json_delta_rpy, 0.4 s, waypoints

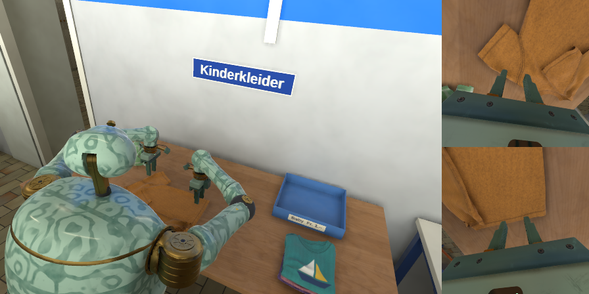R 541 -56 873, -6 0 -100, 100 1 -6, 36. L 600 259 876, -6 1 -100, -99 -10 6, 35. Base. Camera -229 -463 1665, 80 33 -51, 42 -91 6

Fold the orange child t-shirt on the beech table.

{"right": {"position": {"x": 42.6, "y": 0.5, "z": -5.9}, "rotation": {"roll": 0.1, "pitch": 2.2, "yaw": -0.3}}, "left": {"position": {"x": 48.7, "y": -10.1, "z": -8.3}, "rotation": {"roll": -0.8, "pitch": 1.7, "yaw": -27.5}}, "base": {"forward": -0.1, "left": -0.2, "turn_left": 0.0}}
